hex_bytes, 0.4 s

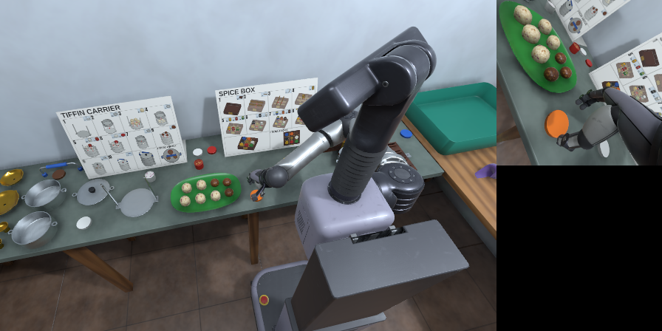R 12 856 571, 0 100 0, -53 0 85, 58, tips 12 4 104, 19 75 105, 5 74 105, -8 34 55. Base. Camera 916, -2 78 62, 100 2 0

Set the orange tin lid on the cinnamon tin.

7FC80989E800800800489800800800800800800800800800800800800800800800
